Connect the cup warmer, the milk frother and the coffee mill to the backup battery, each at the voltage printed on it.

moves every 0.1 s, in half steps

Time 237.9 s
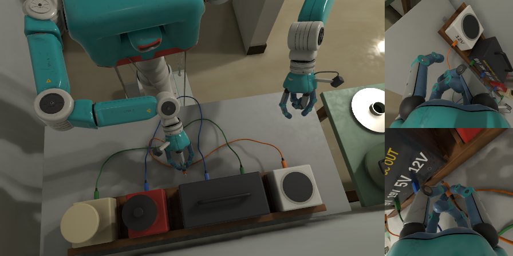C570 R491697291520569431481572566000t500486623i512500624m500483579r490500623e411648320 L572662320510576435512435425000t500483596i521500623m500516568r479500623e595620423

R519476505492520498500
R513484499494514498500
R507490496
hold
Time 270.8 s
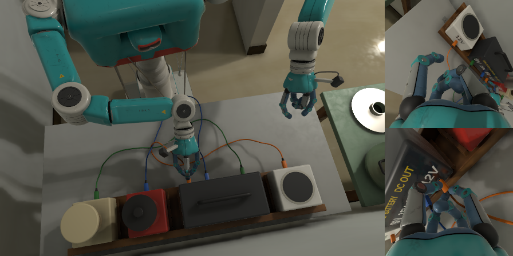C570 R495694285506566425495576565000t500476623i508500624m500483579r492500624e420648323 L572662320510576435512435425000t500482596i521500623m500516568r479500623e595620423

Ri486500493r515500491
Ri484500490r516500490
Ri485500491
R498496499
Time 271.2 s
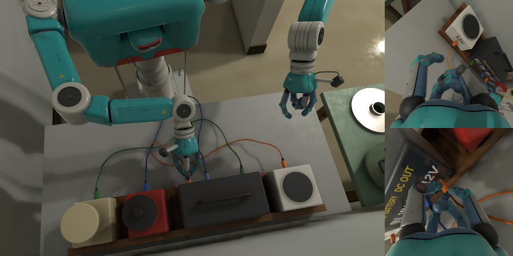C570 R495694285506566425495576565000t500476623i507500624m500483579r492500624e420648323 L572662320510576435512435425000t500483596i521500623m500516568r479500623e595620423

R500496494
R501496488
R500494484i497500498r504500498
R500494479i495500496r506500497
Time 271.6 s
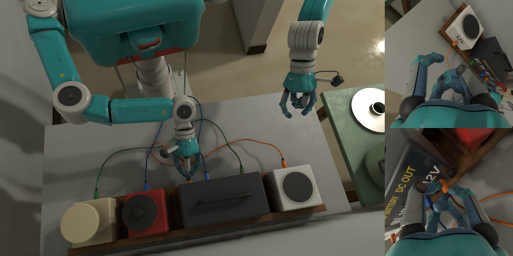C570 R495694284507566425494575566000t500476623i508500624m500483579r492500623e420648324 L572662321510576435512434425000t500482596i521500623m500516568r479500623e595620423

R498494477r509500495
R499494475i491500494r511500494
R500496479i488500493r512500493
R497494481i486500493r513500493
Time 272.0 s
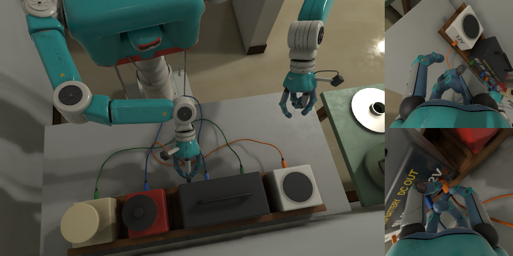C570 R496693283507566426494575566000t500475623i510500623m500483579r494500622e421648324 L572662321510575435512434425000t500483596i521500623m500516568r479500623e595620423

hold
R497492481
hold
R497492482
R495494486
R496496493
R495496496
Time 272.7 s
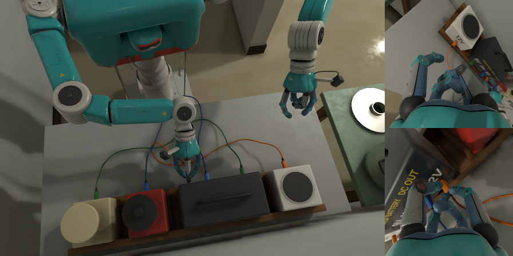C570 R495693283507566425495575566000t500476623i510500623m500483579r493500623e420648324 L572662321510576435512434425000t500482596i521500623m500516568r479500623e595620423

R496498499498502499500
R496498499
hold
Ri493500498r503500498
Ri490500497r505500498
Ri488500496r507500497
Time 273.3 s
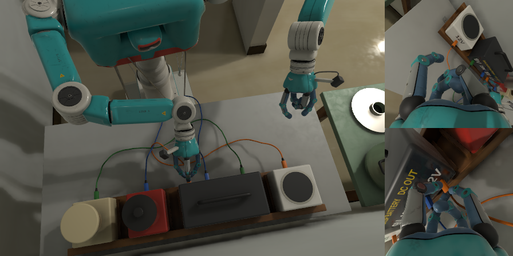C570 R495693283506566425495575565000t500475623i508500624m500483579r492500623e420648324 L572662320510576435512435425000t500483596i521500623m500516568r479500623e595620423

Ri486500493r510500495
Ri484500491r513500493
Ri486500491r515500491
Ri508500500r494500500
Rr492500500
Ri508500500r492500500
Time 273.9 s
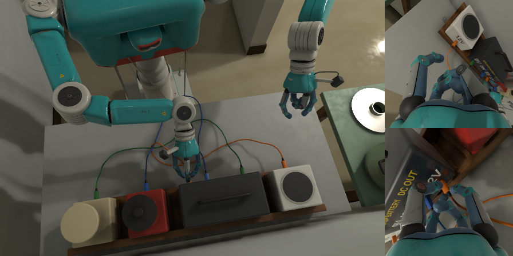C570 R495693283506566425495576565000t500475623i513500624m500483579r487500623e420648323 L572662320510576435512435425000t500483596i521500623m500516568r479500623e595620423

Ri509500500r492500500
Ri508500501r491500500
Ri506500500r493500500
Ri503500500r496500501
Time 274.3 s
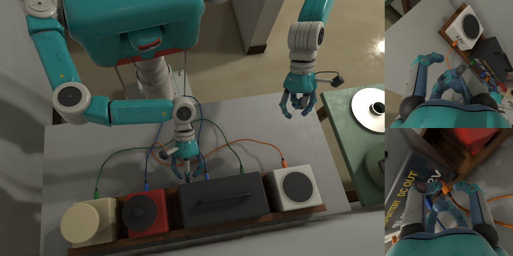C570 R495693283506565425495576565000t500475623i520500624m500483579r480500623e420648323 L572662320510576435512435425000t500483596i521500623m500516568r479500623e595620423

Ri501500499r499500500
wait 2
R498476514
R494452529
R488432544
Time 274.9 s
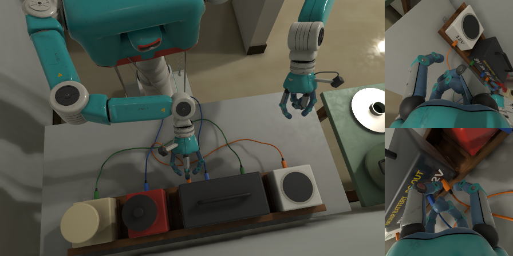C570 R494688286506565425495576565000t500475623i521500623m500483579r479500623e419645323 L572662320510576435512435425000t500482596i521500623m500516568r479500623e595620423

R481422555
R473420559
R468424562
R468436557e482452499
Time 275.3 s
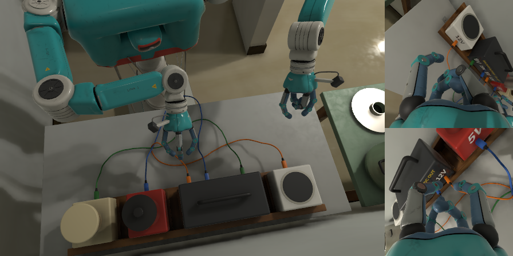C570 R489672298506565425495576565000t500475623i521500623m500483579r479500623e415636322 L572662320510576435512435425000t500483596i521500623m500516568r479500623e595620423

R472446548e484440504 Le500502500
R478460535e486444506
R485474525e492456508
R492486512e498470508
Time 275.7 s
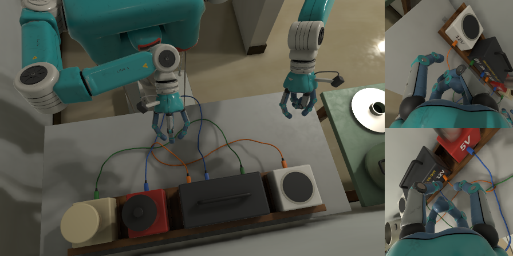C570 R484664306506565424495576565000t500475623i521500623m500483579r479500623e412624323 L572662320510576435512435425000t500482596i521500623m500516568r479500623e595620423

Re498492501
hold
hold
hold
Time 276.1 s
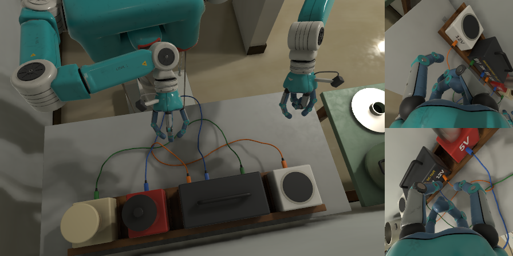C570 R483663306506566425495576565000t500475623i521500623m500483579r479500623e412623324 L572662320510576435512435425000t500483596i521500623m500516568r479500623e595620423

hold
R499496502
hold
hold
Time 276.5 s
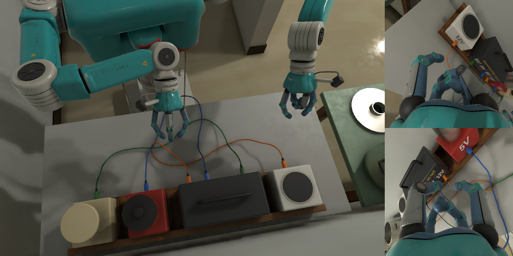C570 R483663306506566425495576565000t500475623i521500623m500483579r479500623e412623324 L572662320510576435512435425000t500482596i521500623m500516568r479500623e595620423

hold
hold
hold
hold
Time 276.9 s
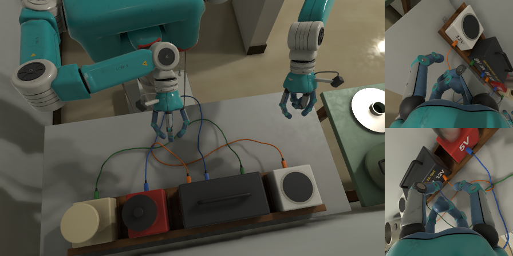C570 R484663306506566425495576565000t500475623i521500623m500483579r479500623e412623324 L572662320510576435512435425000t500482596i521500623m500516568r479500623e595620423

done
